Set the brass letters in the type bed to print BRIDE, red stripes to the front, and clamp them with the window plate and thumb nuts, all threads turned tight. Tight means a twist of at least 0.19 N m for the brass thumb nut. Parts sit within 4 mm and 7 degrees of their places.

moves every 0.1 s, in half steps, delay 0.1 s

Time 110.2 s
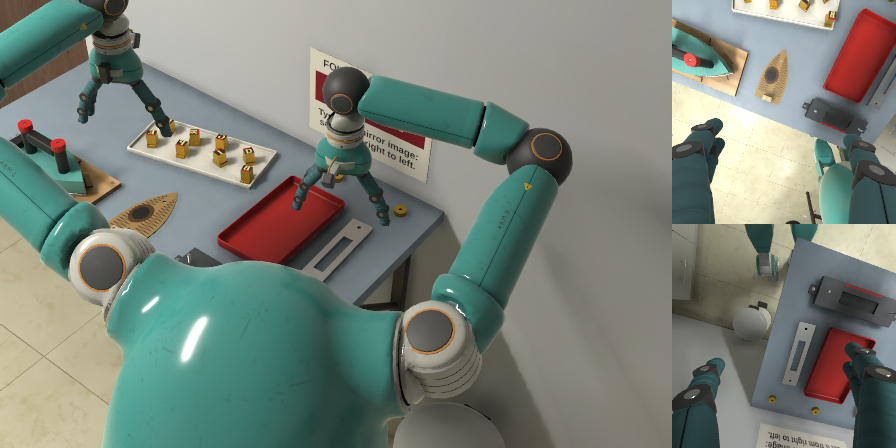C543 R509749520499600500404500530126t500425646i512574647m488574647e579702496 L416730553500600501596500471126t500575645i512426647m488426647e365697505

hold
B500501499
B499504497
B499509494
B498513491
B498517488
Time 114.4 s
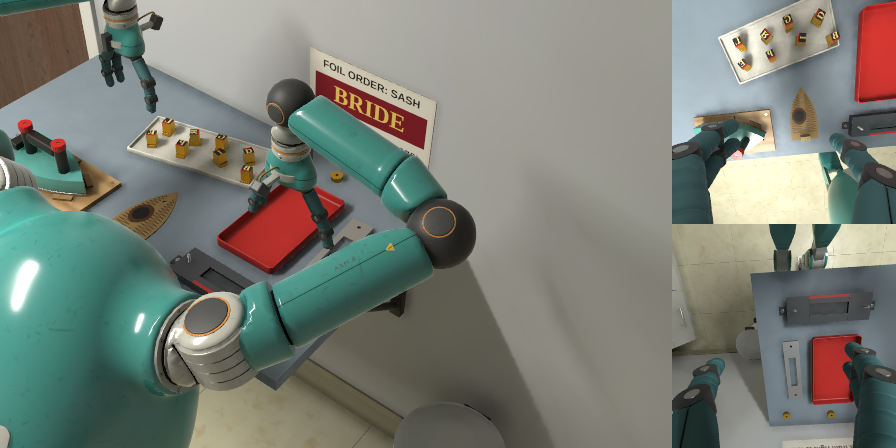C543 R493749507499600501421499561126t500425646i512574647m488574647e543705452 L416746593499600500564501423094t500558646i512447647m488447647e346693570

R600498417e522510363 L596564512499542497500t500494500i500511500m500511500e584504533
R600502417e508510362 L596570512499542497500t500493500i500511500m500511500
R601500416 L598564512501542498500t500492500i500511500m500511500
R601500416498500499500 L596564512501542498500t500491500i500512500m500512500
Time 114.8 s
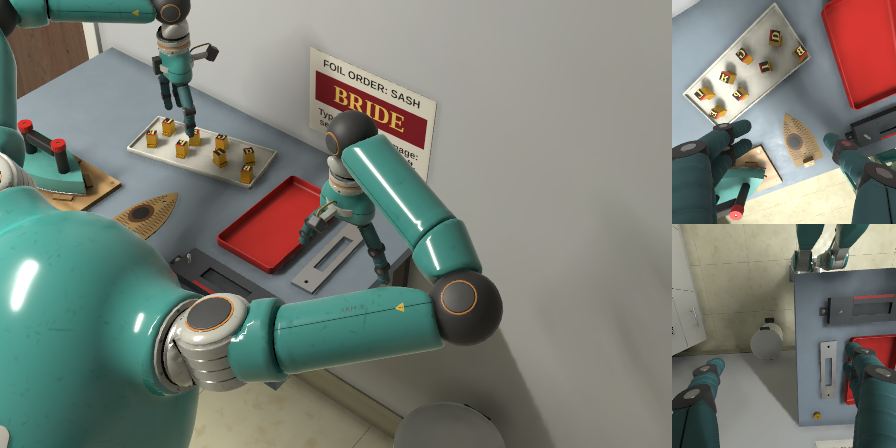C543 R515749489499600501421499561126t500425646i512574647m488574647e544707422 L437760596499600500536500407073t500550646i512460647m488460647e366695577

R599500417 L594564511501542498500t500491500i500512500m500512500
R595500420 L590562511501534498500t500491500i500512500m500512500
R589500426 L581556511501522498500t500491500i500513500m500513500
R571500441 L563544508501512498500t500489500i500506500m500506500
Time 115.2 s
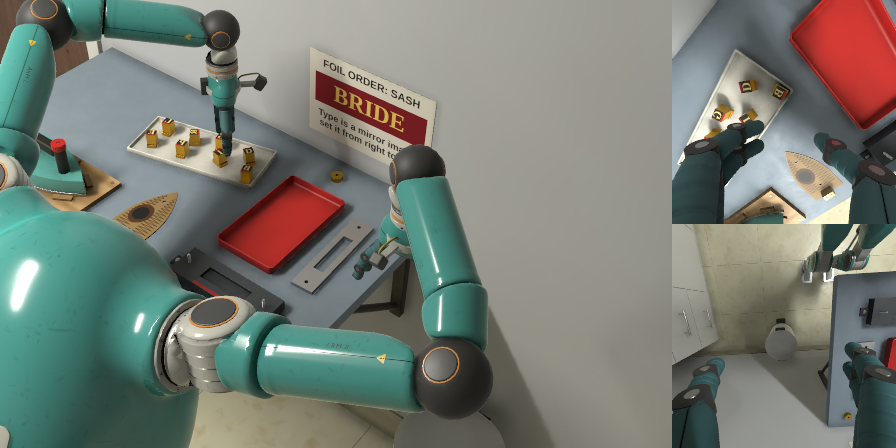C543 R536749472499600500421499561126t500425646i512574647m488574647e536707398 L457774598499600500511500401048t500539646i512474647m488474647e386703580

R547500460 L543530505t500488500i500506500m500506500
R524498481 L520514503t500487500
Lt500496499i500504499m500504499
R500500500 Lt500489496i500510497m500510497
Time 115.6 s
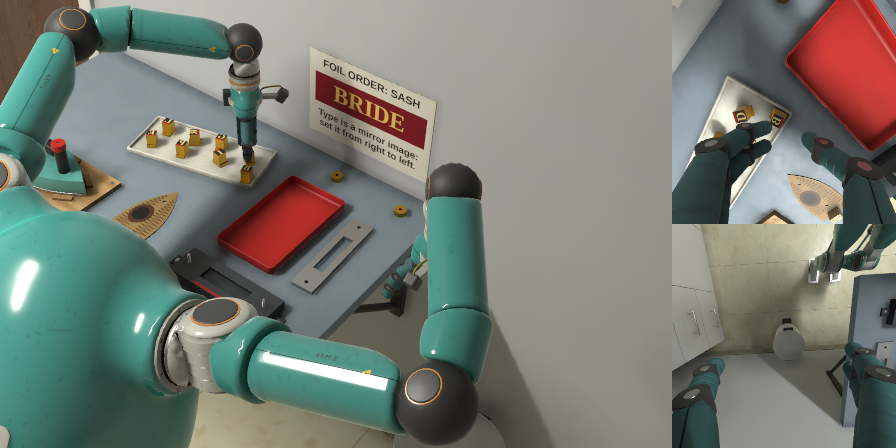C543 R543749466499600500421499561126t500425646i512574647m488574647e533706393 L462778599500600500509500400028t500526646i512481646m488481646e392706580

L500500500500500500500t500496499i500502499m500502499
Lt500490497i500505498m500505498
L500504500t500500501i500495501m500495501
L493522506
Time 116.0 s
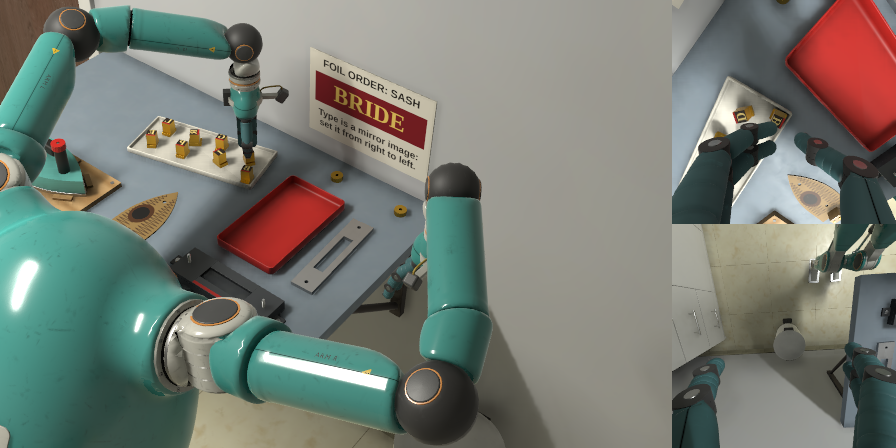C543 R543749466499600500421499561126t500425646i512574647m488574647e533706393 L462778599500600500509500400019t500519644i512483645m488483645e392706580

L488544510t500503502e496514505
L488554510i500498501m500498501
L490548509
L492532505500498500500
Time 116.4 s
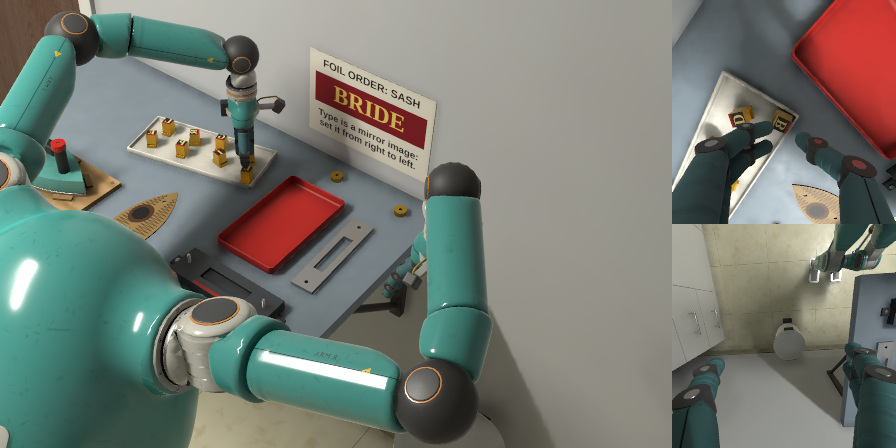C543 R543749466499600500421500561126t500425646i512574647m488574647e533706393 L460789601500600500509500400024t500521645i512480647m488480647e392710581

L497508501
L500500500500500500500
hold
hold
L501512498
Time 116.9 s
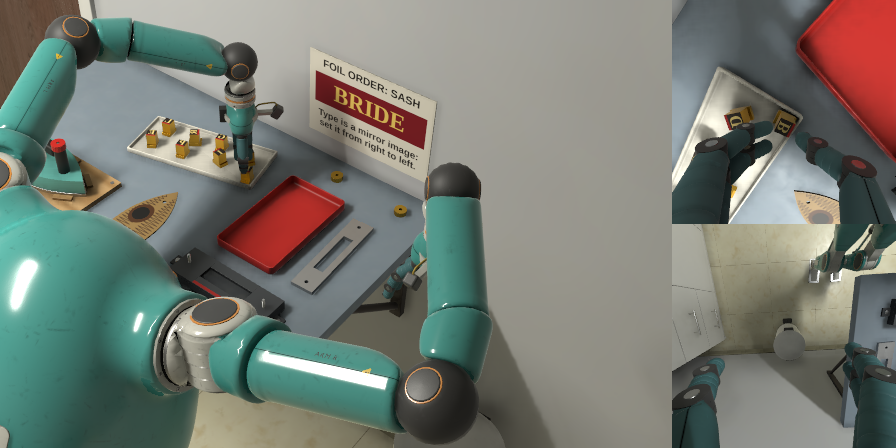C543 R543749466499600500421500561126t500425646i512574647m488574647e533706393 L460789601500600500510500400024t500521645i512480647m488480647e391711581

L501526498t500496500i500504500m500504500
L501530498t500498499i500502499m500502499
L500522500t500493498i500506498m500506498
L500514500t500498500i500502500m500502500
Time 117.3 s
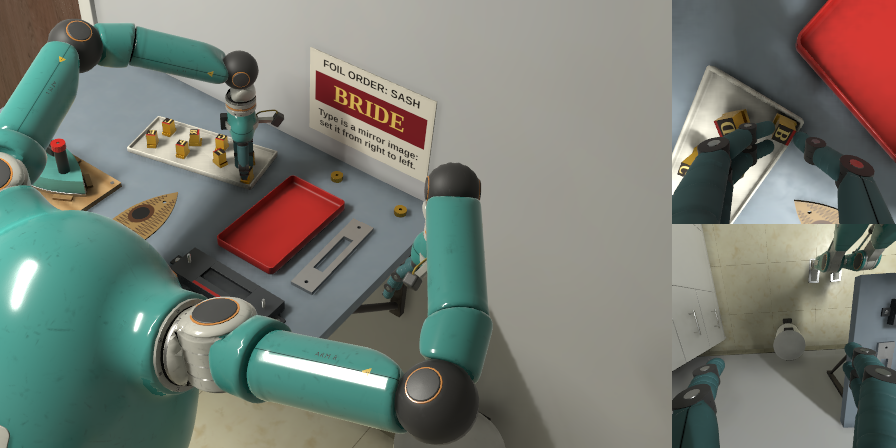C543 R543749466499600500421499561126t500425646i512574647m488574647e533706393 L460795601500600500510500400016t500517644i512484646m488484645e392713582

Lt500494498i500505499m500505499
Lt500490496i500509497m500508497
Lt500488495i500510496m500509497
Lt500489496i500512496m500507498
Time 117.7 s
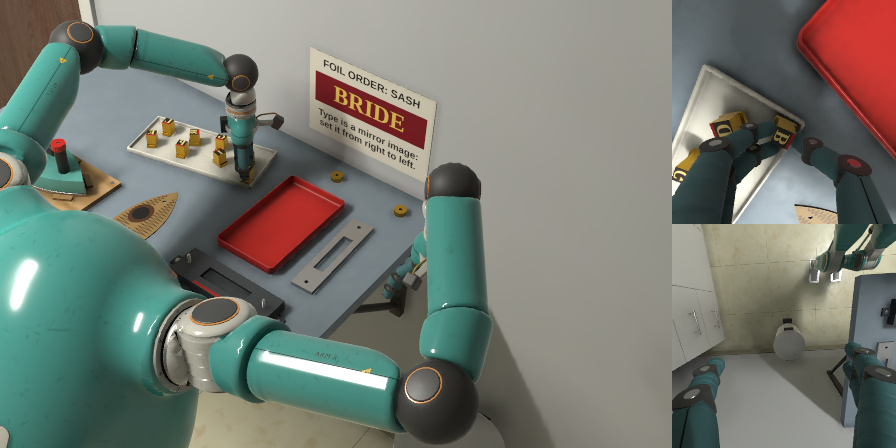C543 R543749466499600500421499561126t500425646i512574647m488574647e533706393 L460795601500600500510500400010t500514643i512484646m488491643e392714582

L500498500
L500494500i500514495
L500486500t500490496i500515495
L500476500m500502499
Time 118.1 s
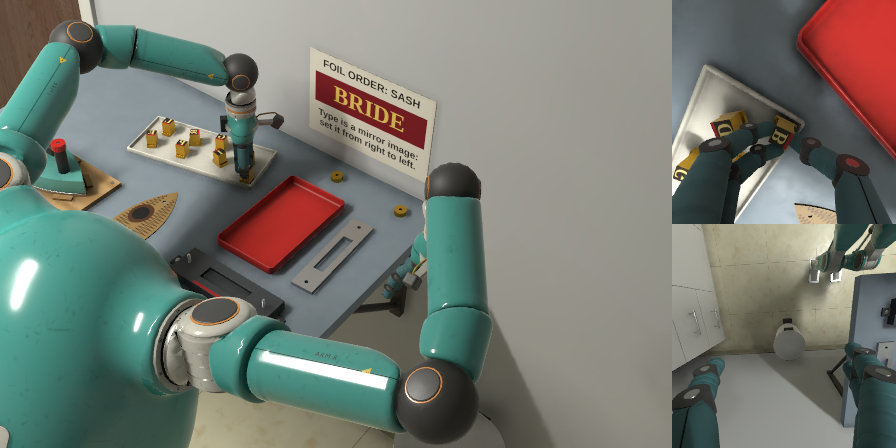C543 R543749466499600500421500561126t500425646i512574647m488574647e533706393 L460793601500600500510500400008t500513644i512483646m488493643e392713582

L500468500
L500466500
L500470500
L500482500
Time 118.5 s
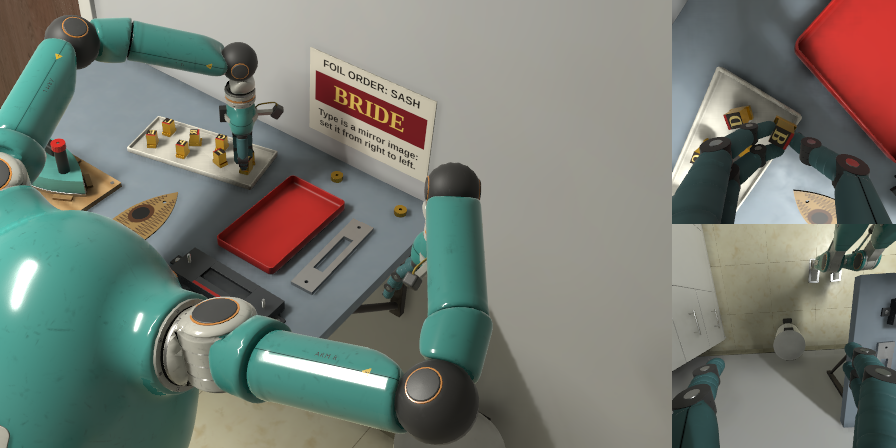C543 R543749466499600500421499561126t500425646i512574647m488574647e533706393 L460787601500600500510500400007t500513644i512483647m488494643e391710581

hold
hold
L501484485
L500470464
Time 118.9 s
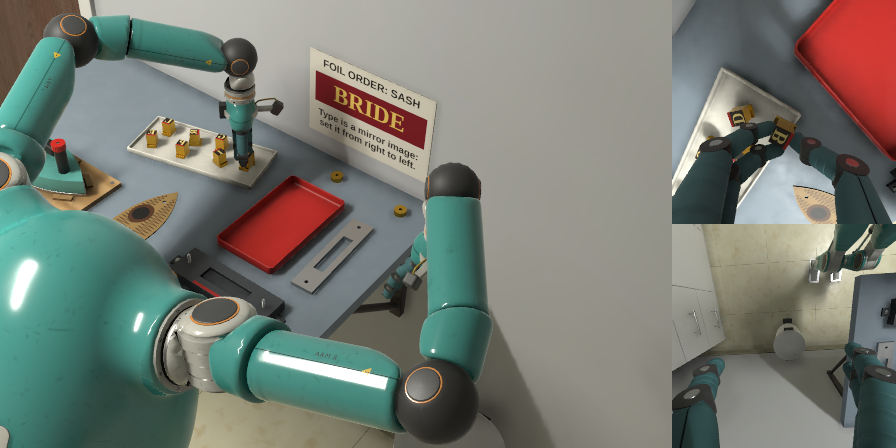C543 R543749466499600500421500561126t500425646i512574647m488574647e533706393 L460785599500600500510500400007t500513644i512483647m488494643e390709581

L500470430497506503500i500516494m500502500e497466490
L500482400493510506500
L503492382492514505500
L503496375489518507500
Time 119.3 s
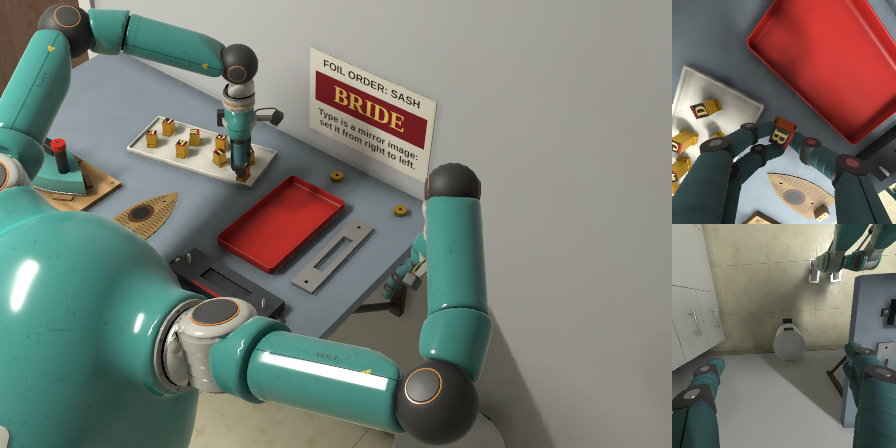C543 R543749466499600500421499561126t500425646i512574647m488574647e534707394 L460781580497600496503497400007t500513644i512483647m488494643e391703579

L501498375487518506500
L501498375487518506500e533486486
L503500375487518506500
L503500375487518506500
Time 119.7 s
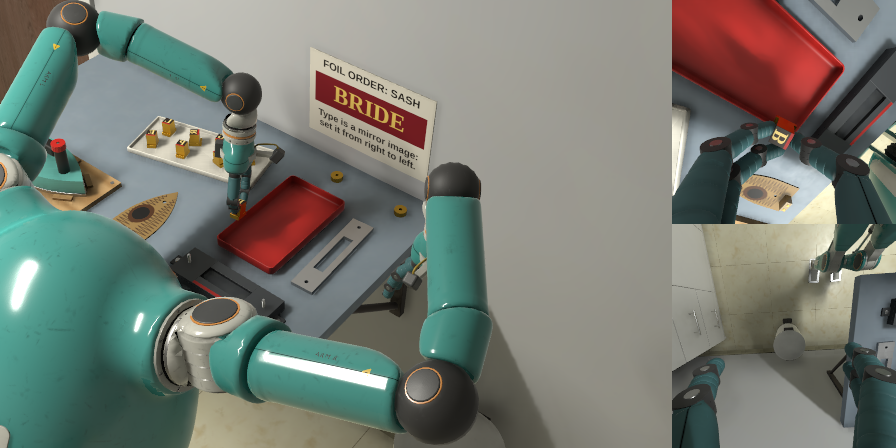C543 R543749466500600500421500561126t500425646i512574647m488574647e533706393 L461781552491599489490488401007t500513644i512483647m488494643e397701576

L501502375487516506500
L502500379490514505500e551494478
L501502398492510504500i500517493e549494475
L501506422e539498480
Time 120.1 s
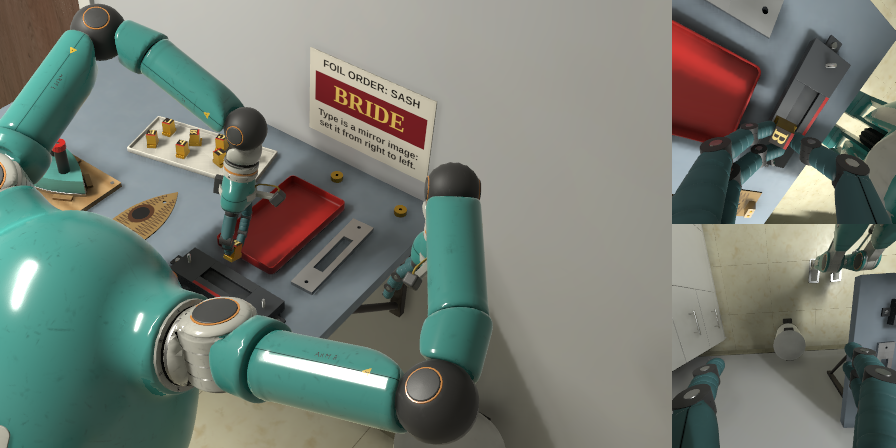C543 R543749466499600500421500561126t500425646i512574647m488574647e534706394 L461782524486597482480480404007t500513644i512483647m488494643e409700572

L501516456e526504488
L501522481
L499516496
hold
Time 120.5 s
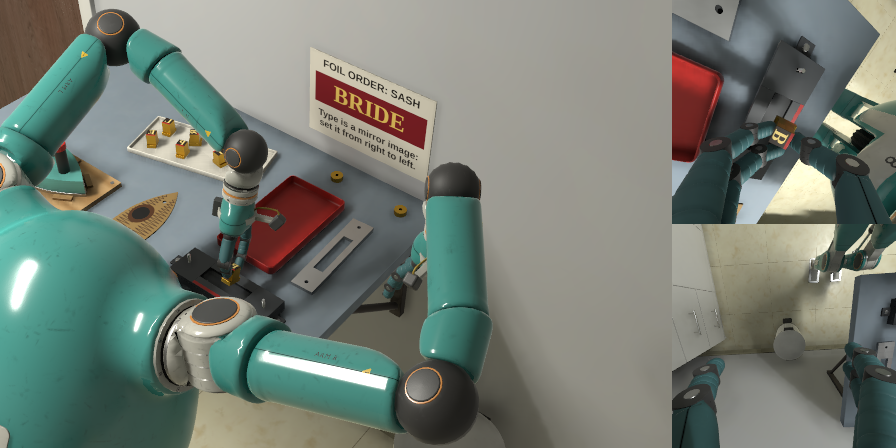C543 R543749466499600500421500561126t500425646i512574647m488574647e533706393 L461785520486597482480479404007t500513644i512484647m488494643e413701570

hold
hold
L510504497
L519510494
L519514494
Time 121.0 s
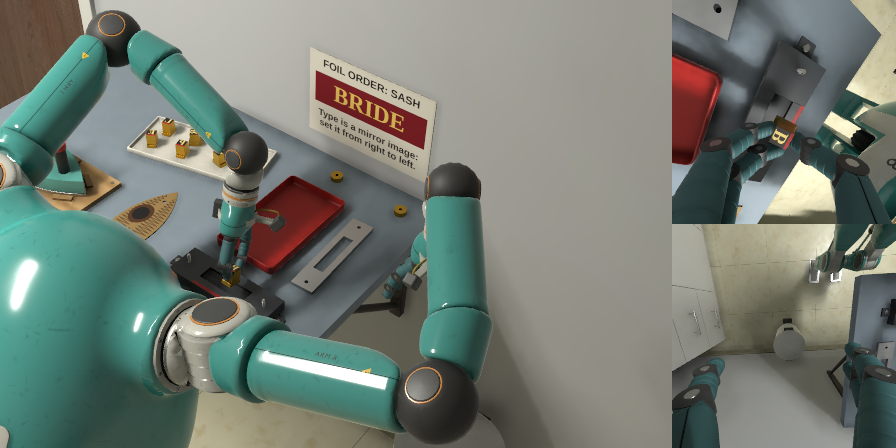C543 R543749466499600500421500561126t500425646i512574647m488574647e533706393 L463786519486597482480479404007t500513644i512484647m488494643e415702569

L514516497
Lt500490497
hold
hold
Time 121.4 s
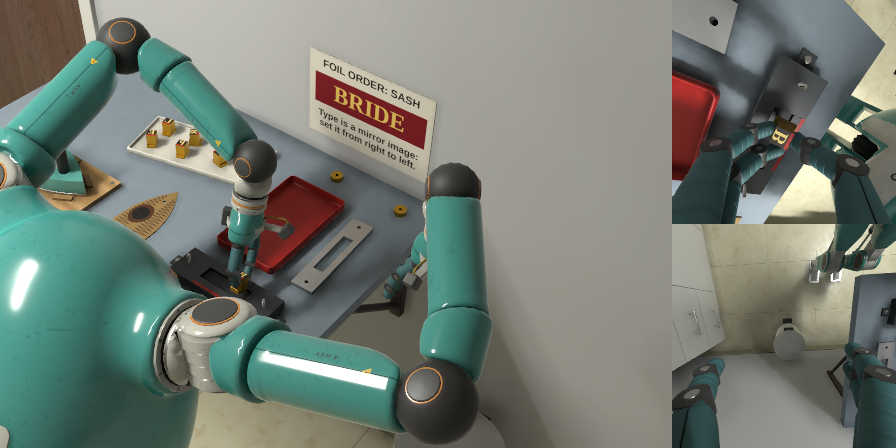C543 R543749466499600500421500561126t500425646i512574647m488574647e533706393 L465789519486597482480479404007t500513644i512484647m488494643e417704569

L500500500i500518493m500502499
hold
L503504499
L506506496
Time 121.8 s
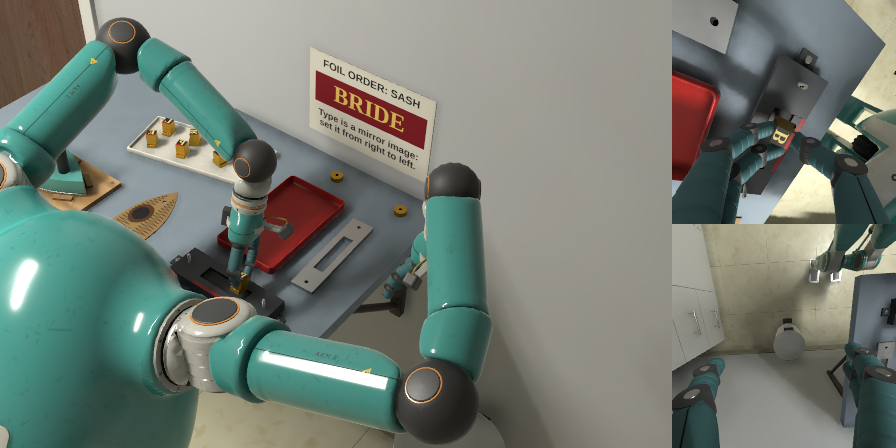C543 R543749466499600500421500561126t500425646i512574647m488574647e533706393 L465789519486597482480479404007t500513645i512484647m488494643e417704569

L506506496
L505508498
L503508499
L502506501
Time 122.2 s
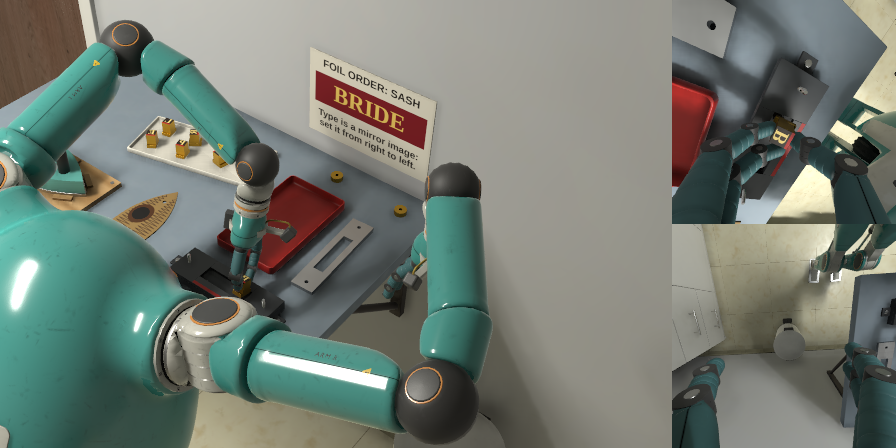C543 R543749466499600500421500561126t500425646i512574647m488574647e533706393 L466791518486597482480479404007t500513645i512484647m488494643e418705568

L501504503501498498500
L503502503503498497500
L501502503512500491500
L497504497521500484500
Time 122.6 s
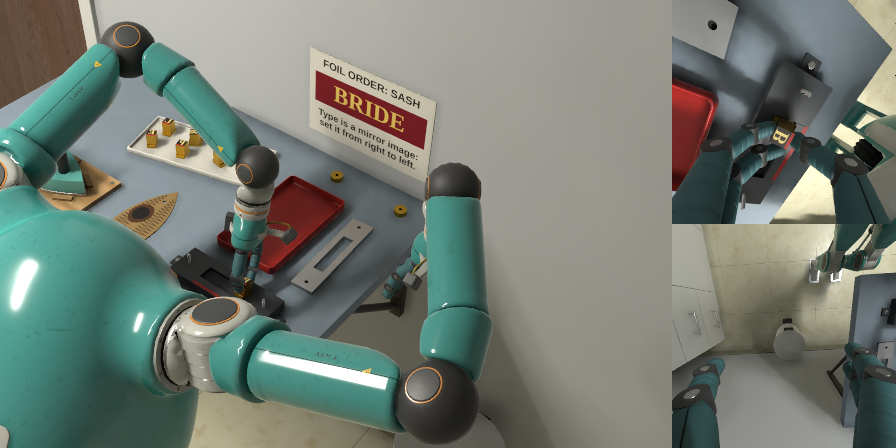C543 R543749466499600500421500561126t500425646i512574647m488574647e533706393 L466792519489598485480483404007t500514645i512484647m488495643e418704568

L494506493523500483500
L496508494521500484500e512462473
L496508494517500487500
L498506495512500491500
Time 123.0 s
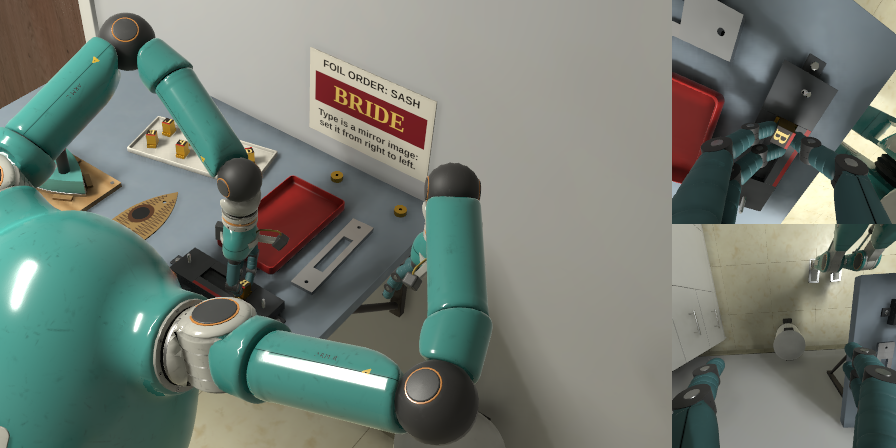C543 R543749466499600500421499561126t500425646i512574647m488574647e534706394 L466793517500600499478499402007t500514645i512485647m488495643e420697563

L501506496
L503506497
hold
hold
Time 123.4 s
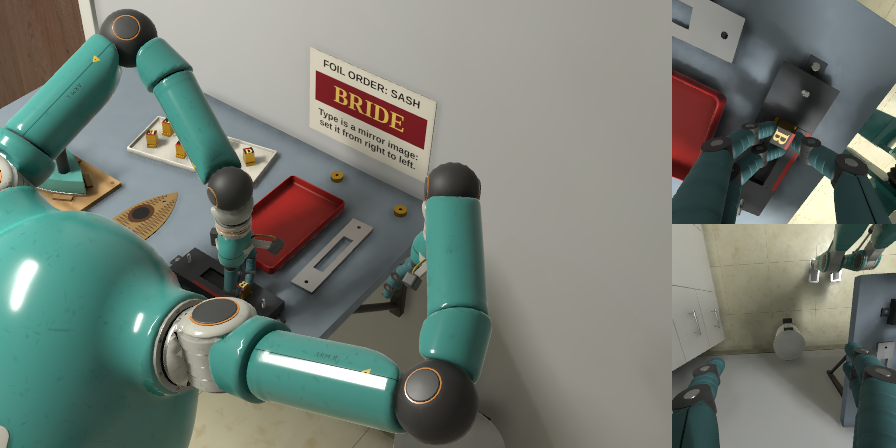C543 R543749466500600500421500561126t500425646i512574647m488574647e533706394 L466793517503600503479503402007t500514645i512484646m488495643e421696561

L502504501t500491497i500514495m500501500
L500500500t500497499i500505498m500501500
Lt500501500i500499500m500499500
L502500501t500502500i500498500m500498500
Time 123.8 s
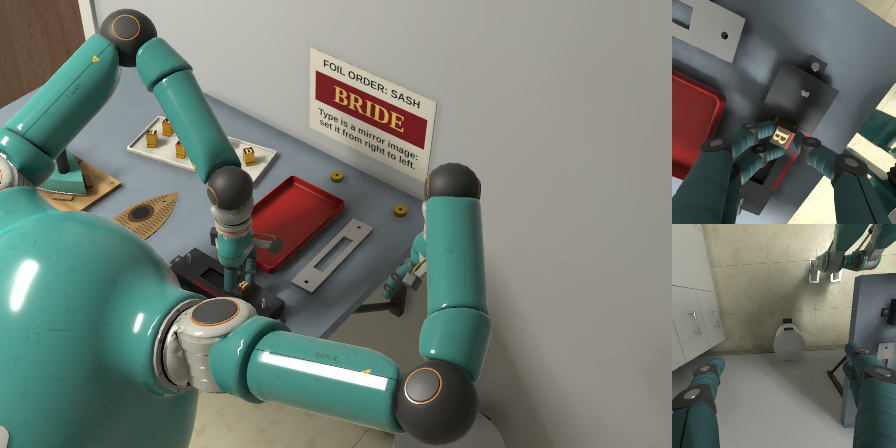C543 R543749466499600500421500561126t500425646i512574647m488574647e534706394 L466793517502600502479503402009t500515645i512483647m488495643e421696562

L502498501t500503500i500497500m500496500
L500492500t500504500i500496500m500495501
L500480500i500497500m500496500
L499470504i500499500m500497500
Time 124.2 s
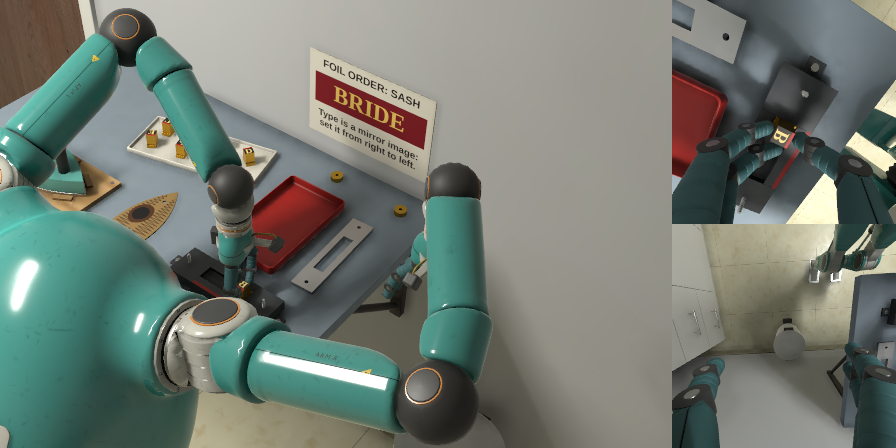C543 R543749466499600500421499561126t500425646i512574647m488574647e534706394 L466790517502600502478503402018t500519645i512479647m488490644e420695562

L494466523500492500500m500496500
L485470548502482501500t500501500i500501500m500494502
L476480577502454501500m500494502
L472490594499426502500t500501500m500494502e432484528
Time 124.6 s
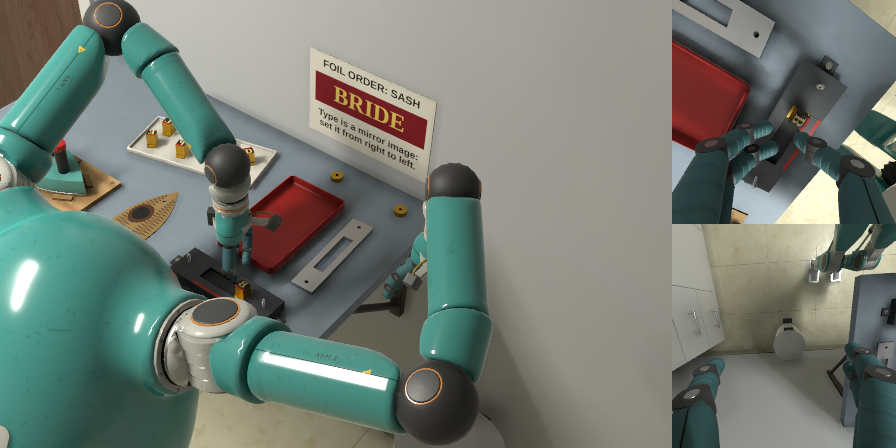C543 R543749466499600500421499561126t500425646i512574647m488574647e533706393 L462785530501600503504503400021t500520645i512480647m488484645e411692566

L472496594499408502500
L476498583502400501500t500501500m500497501
L477502575504396501500
L480500573504396501500e464488506
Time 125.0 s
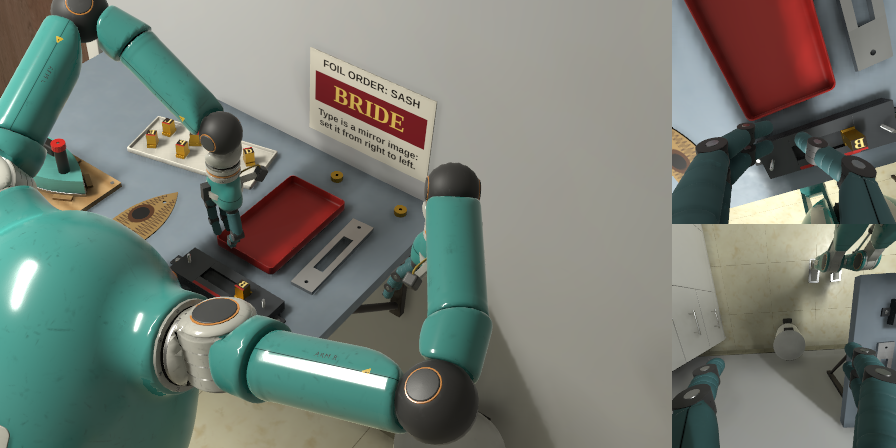C543 R543749466499600500421499561126t500425646i512574647m488574647e533706393 L457784546499600503564503423023t500521645i512480647m488481646e399690571

L480500573502396501500e467488503
L480498573502396501500
L478500573502396501500
L478500573504396501500
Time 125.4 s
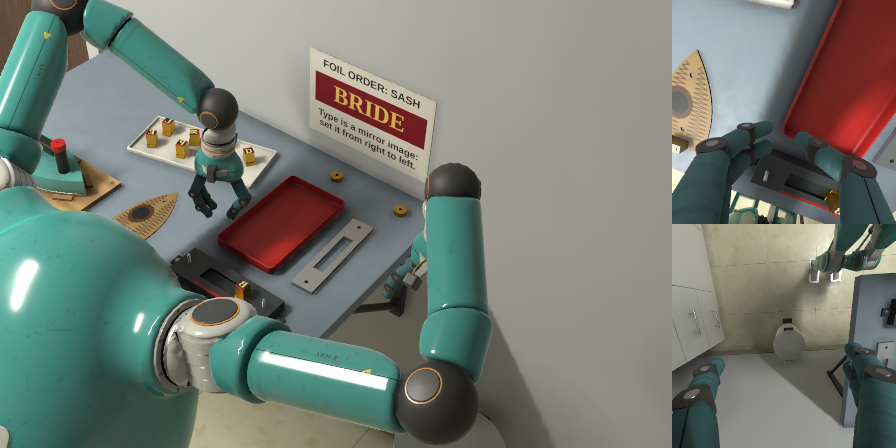C543 R543749466499600500421499561126t500425646i512574647m488574647e533706393 L452784562497600502600504492024t500521645i512480647m488480646e391688572

L478500573504396501500e476494502
L480500573503396499500e478498503
L480500573503398499500e469516514
L478500573502398501500e468524518
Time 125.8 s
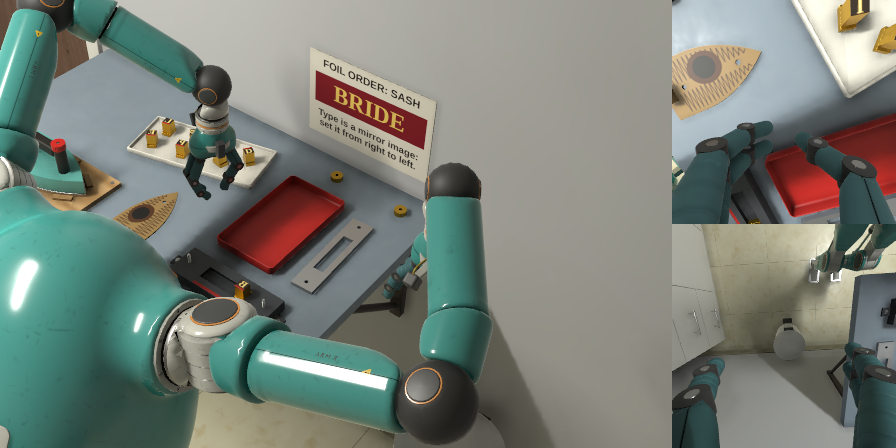C543 R543749466499600500421499561126t500425646i512574647m488574647e533706393 L446784580496600500570503571024t500521645i512480647m488480646e385689574

L477500575502396501500e471522515
L478502573502396501500e474522514
L480500573504396499500e474520512
L480498573504396499500e481518510
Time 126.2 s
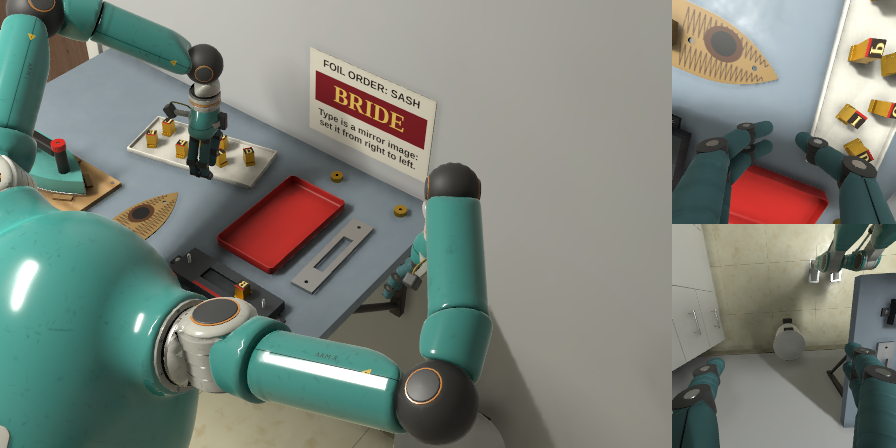C543 R543749466500600500421499561126t500425646i512574647m488574647e533706393 L442784596498600499499501600024t500521645i512480647m488480646e379694577

L478500573503396499500e485522512
L477500575503396499500e488518509
L476502583503398499500e496524511
L473502590503402499500e500528513
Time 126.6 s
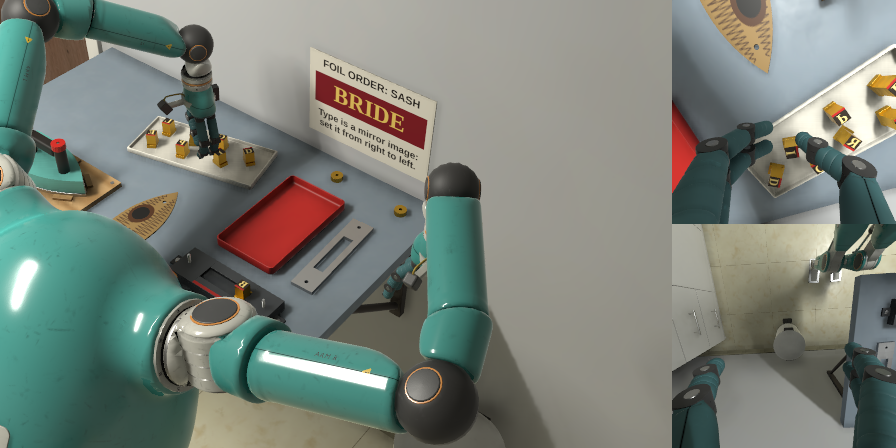C543 R543749466499600500421499561126t500425646i512574647m488574647e534707394 L436784614500600499429501570024t500521645i512480647m488480646e376699579

L472506594503424499500e506530513
L474514588502448501500
L482520561502474501500
L491528531
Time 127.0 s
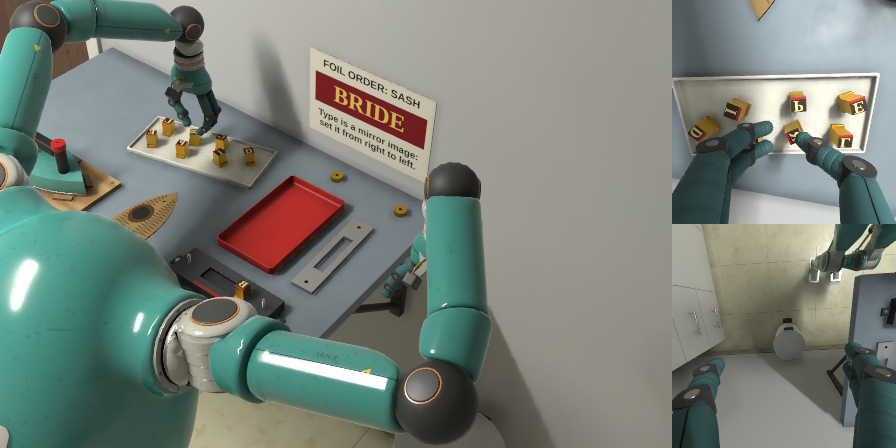C543 R543749466499600500421500561126t500425646i512574647m488574647e533706393 L431787629500600499410500543024t500521645i512480647m488480646e379706582

L498518512
L499506502501500498500
hold
L500500500
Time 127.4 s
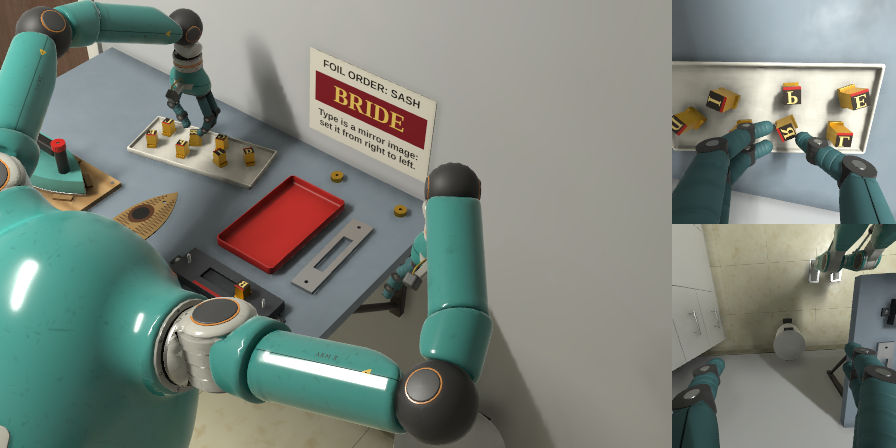C543 R543749466499600500421500561126t500425646i512574647m488574647e533706393 L431789630501600500410501543024t500521645i512480647m488480646e379707582

hold
L500502500
L495512496501494503500
L491522495501490503500t500496500i500504500m500503500
L493526495t500498500i500503500m500501500
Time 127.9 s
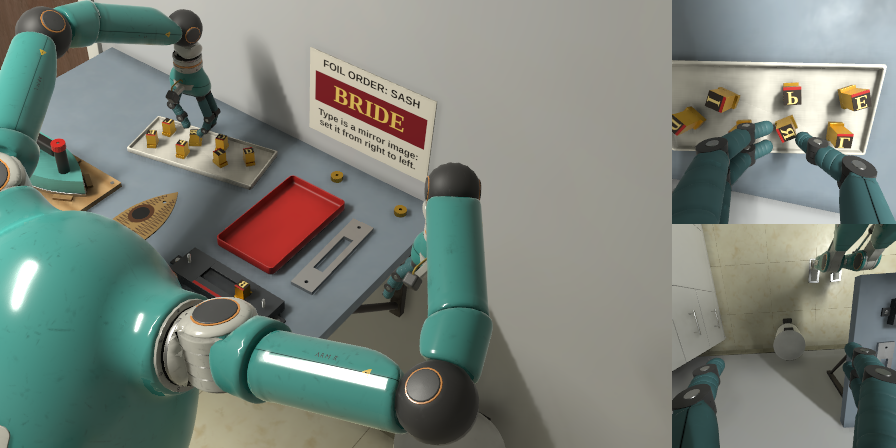C543 R543749466499600500421499561126t500425646i512574647m488574647e533706393 L430791630500600500408499540024t500521645i512480647m488480646e379708582

L496526499500498500500t500493498i500506498m500505499
L500516500t500499500i500502499m500501500
Lt500494498i500505498m500505499
Lt500490496i500508497m500508497
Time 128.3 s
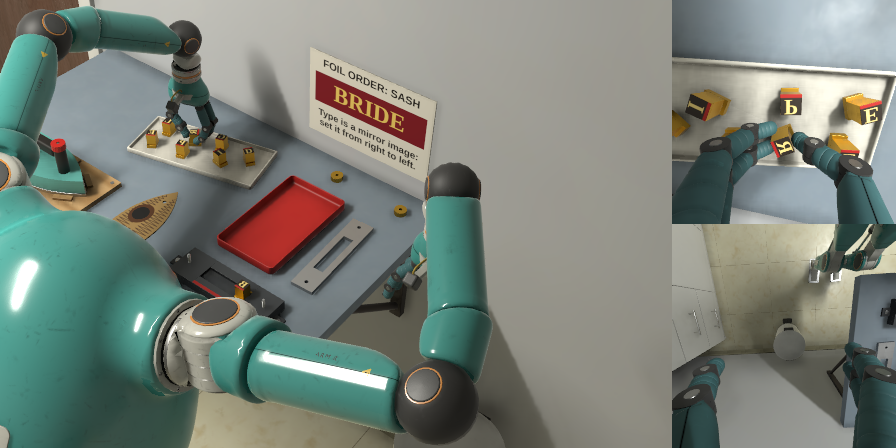C543 R543749466499600500421499561126t500425646i512574647m488574647e533706394 L430795630499600500408499538015t500516645i512485646m488483646e379709583

Lt500487495i500509497m500510497
Lt500490496m500510496
Lt500490496i500505499m500512496
L500494500m500514495
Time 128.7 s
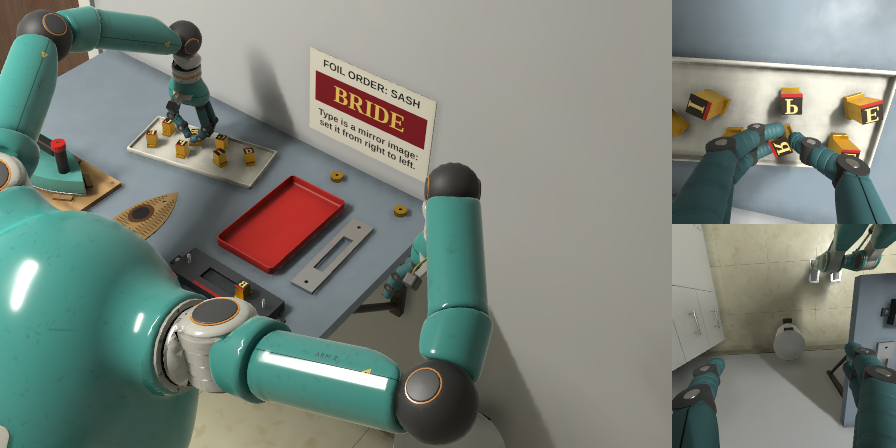C543 R543749466499600500421500561126t500425646i512574647m488574647e533706394 L430795630499600500408499539008t500513643i512493643m488483646e379709583

L500486500
L500476500
L500468500
L501466498
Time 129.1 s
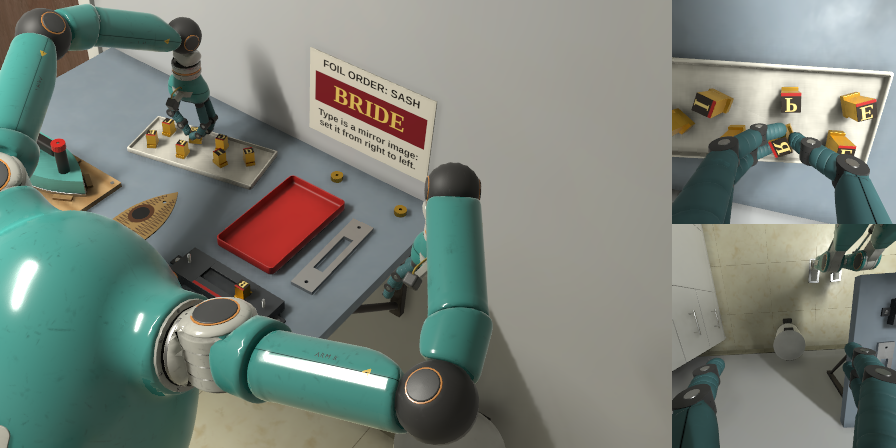C543 R543749466499600500421500561126t500425646i512574647m488574647e533706393 L430792630500600500408499539007t500513643i512494643m488483646e378707582

L501470498
L500482500
hold
hold
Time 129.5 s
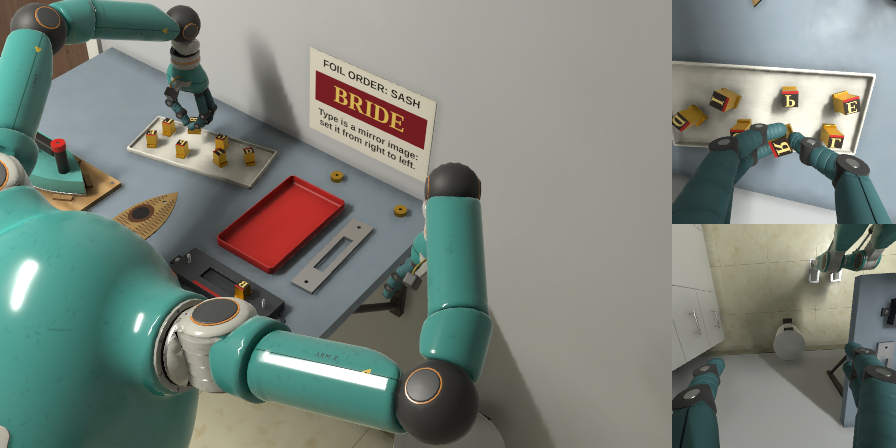C543 R543749466499600500421500561126t500425646i512574647m488574647e533706393 L430787630500600500408499538007t500513643i512494643m488483646e378705582

hold
L504484482500502500500
L510470461500508500500
L520472427503524499500
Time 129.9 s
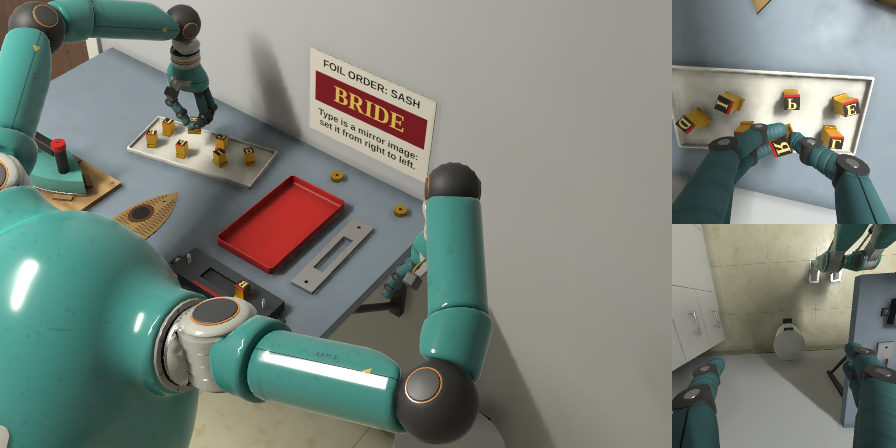C543 R543749466499600500421500561126t500425646i512574647m488574647e533706394 L431784626500600500409500541007t500513643i512494643m488483646e376703581

L530484396504544499500
L533492380505566498500e478464484
L535496374508584496500e485466484
L534500372509592499500
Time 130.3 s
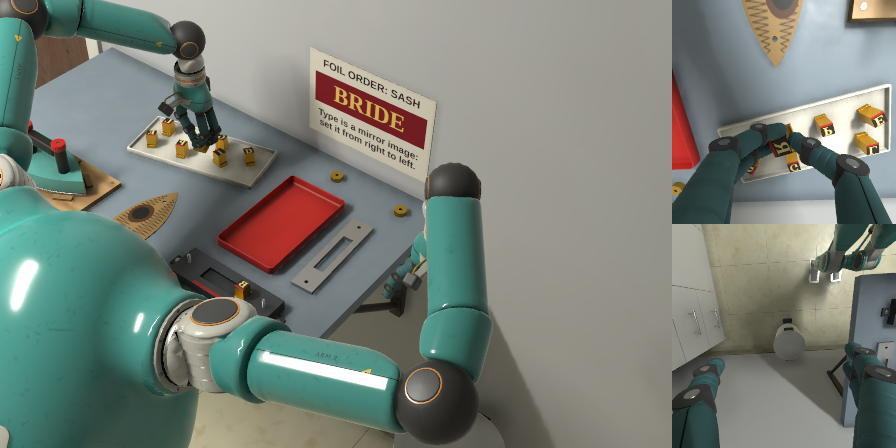C543 R543749466499600500421499561126t500425646i512574647m488574647e534706394 L439781598503600506444497583007t500513643i512494643m488483646e371695577

L534500372509594499500
L534500372510592502500
L534500372512592502500
L536500373511592504500t500491497i500502499m500515495e555472484
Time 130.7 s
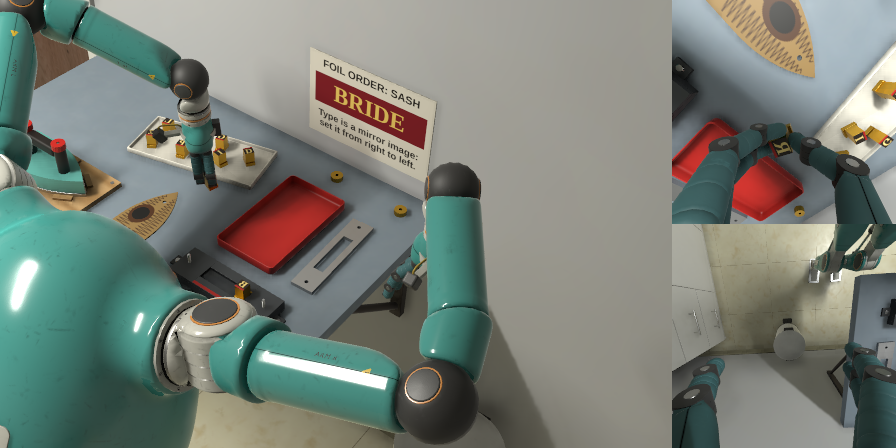C543 R543749466499600500421500561126t500425646i512574647m488574647e533706394 L446781573507599511503489599007t500513643i512494643m488483646e376691575

L533500374513592505500
L533500374515592505500
L533502374514588507500
L535502376514576509500e601478456
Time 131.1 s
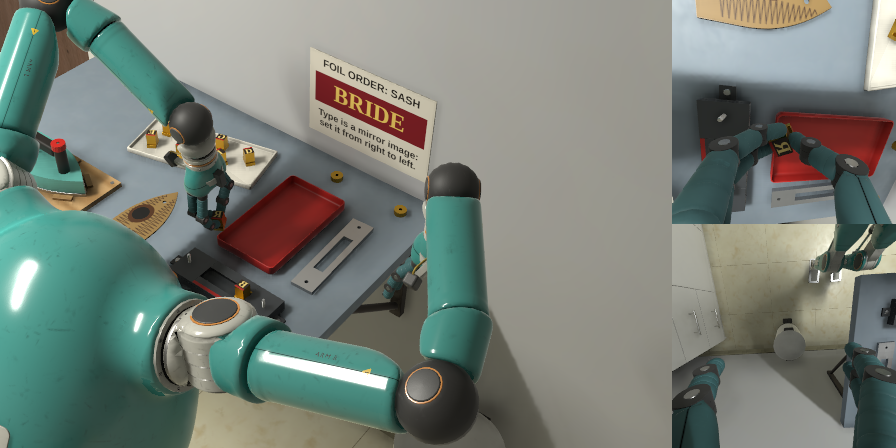C543 R543749466499600500421500561126t500425646i512574647m488574647e534706394 L454782545512598516566480573007t500513644i512495643m488483647e394685569

L535504381511560506500e603480444
L528510400505538504500e588490447
L520516428501516503500e568502459
L509528463500504500500t500490496i500503499m500516494
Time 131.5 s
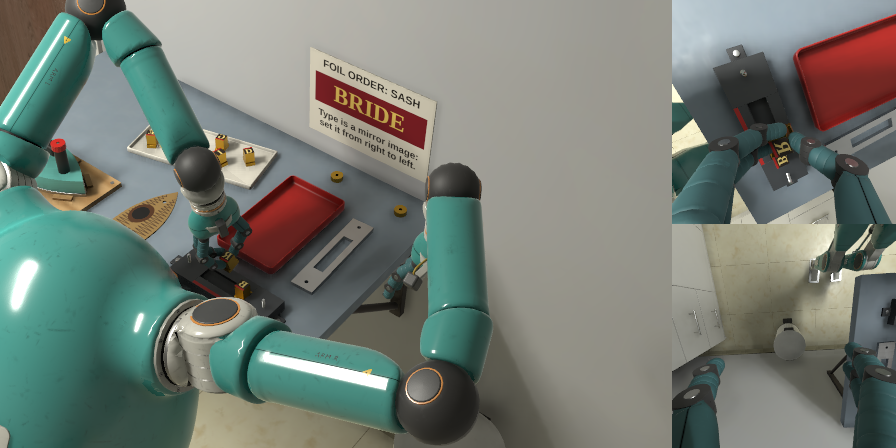C543 R543749466499600500421500561126t500425646i512574647m488574647e534706394 L460784523513598518586480547007t500513644i512495643m488483647e413683558

L505532487
L501524498
L499506502
L499500502
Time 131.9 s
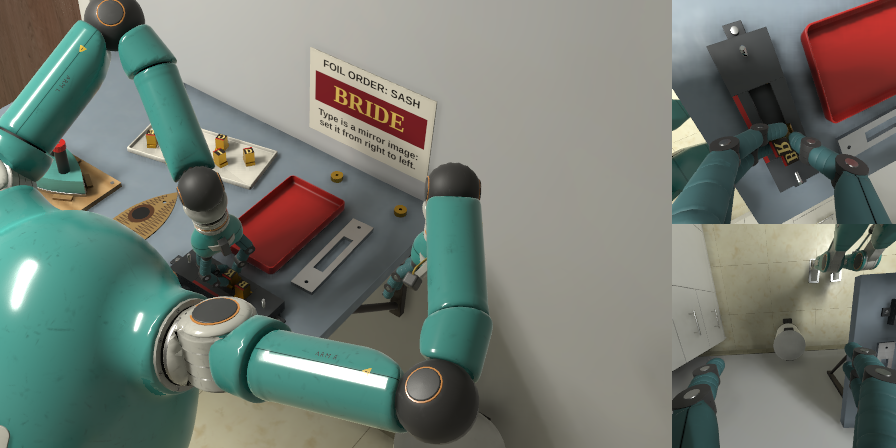C543 R543749466499600500421500561126t500425646i512574647m488574647e533706393 L461788522514597518586479547007t500513644i512495643m488483646e417686557

hold
L500500500
L501502496500502500500
L505504493
L505506493500502500500
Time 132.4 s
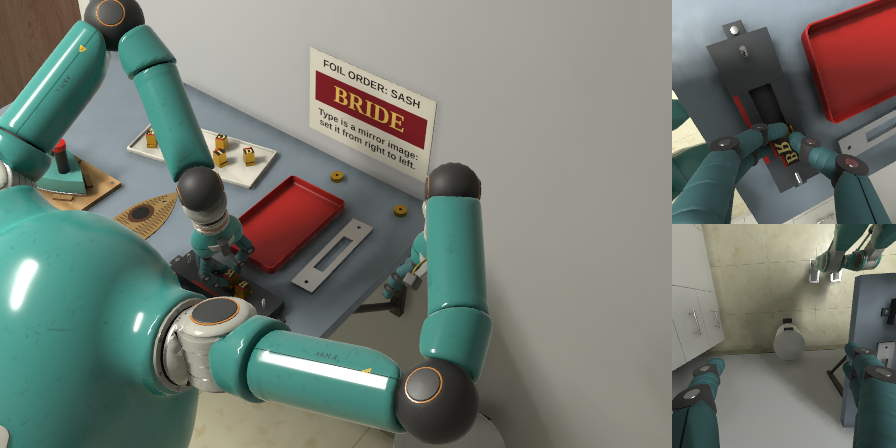C543 R543749466499600500421500561126t500425646i512574647m488574647e533706393 L461789521514597518586479546007t500513644i512495643m488483646e418686557

L503508497
L500508500
L498506499
L497504497499500502500
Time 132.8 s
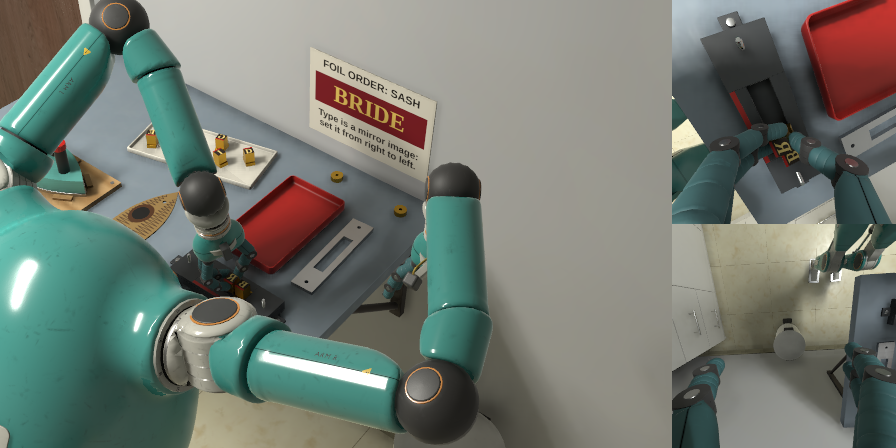C543 R543749466499600500421500561126t500425646i512574647m488574647e533706393 L461791521514597518586479546007t500513644i512495643m488483646e419687557

L498502495496500505500
L500502500488500510500
L504502506477500515500
L506504507475500516500
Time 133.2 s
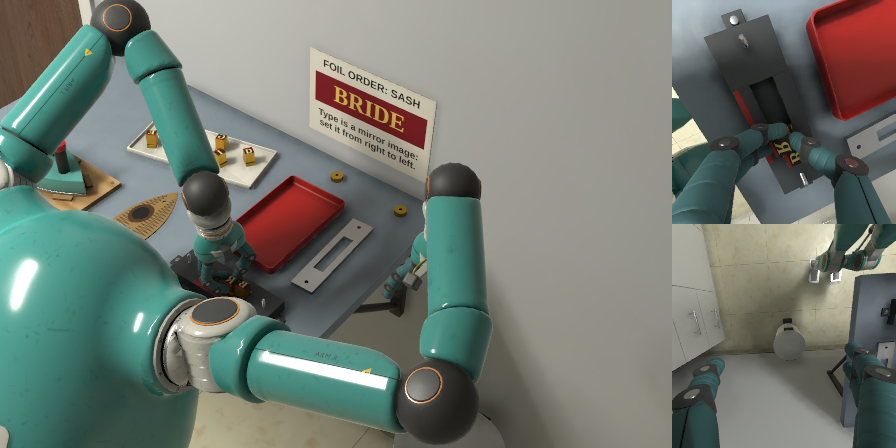C543 R543749466499600500421499561126t500425646i512574647m488574647e533706393 L461792521507599509588490547007t500513644i512496643m488484647e418691561

L509506505477500515500
L508506503483500511500
L506506500492500505500
L504504499
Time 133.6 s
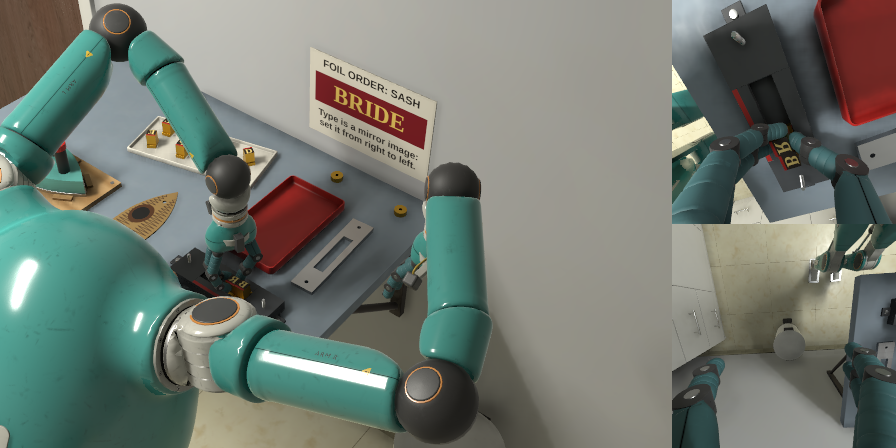C543 R543749466499600500421500561126t500425646i512574647m488574647e533706393 L463793522498600497588503548006t500513644i512496643m488484647e416697566

hold
hold
L500502500t500491497i500501500m500514495
Lt500496499m500506498
L499502502t500501500i500499500m500499500
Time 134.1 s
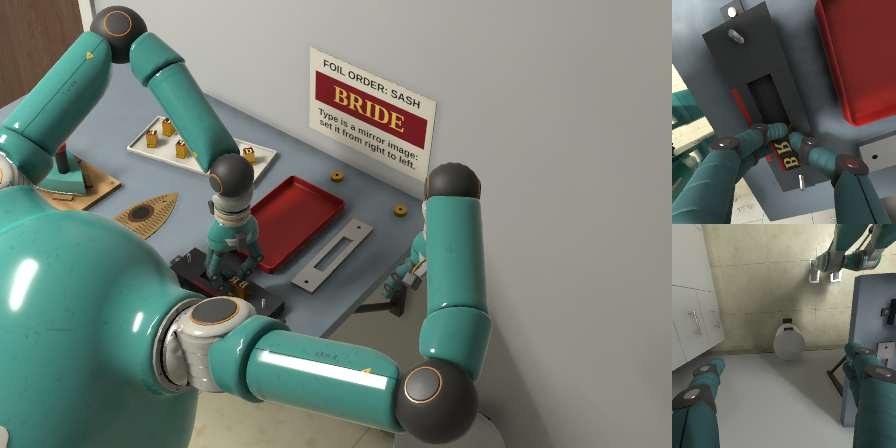C543 R543749466499600500421500561126t500425646i512574647m488574647e533706393 L463793522498600497588503548007t500513644i512495643m488484647e416697566

L500500500t500502500i500498500m500498500
L500498500t500503500i500497500m500497500e502490494
L500492500t500504500i500496500m500497500e498488493
L500478500i500496500
